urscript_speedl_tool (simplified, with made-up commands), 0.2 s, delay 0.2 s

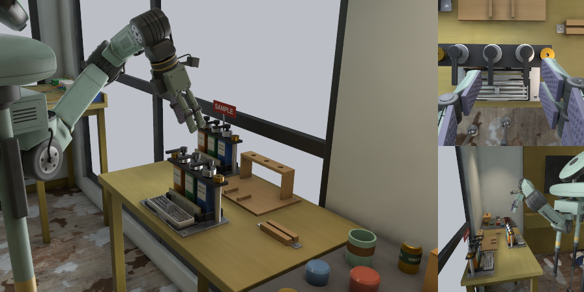R -71 277 1035, 33 92 24, 59 0 -81, 60. Camera 545, 1 32 95, 100 -2 0

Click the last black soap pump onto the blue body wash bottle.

halt
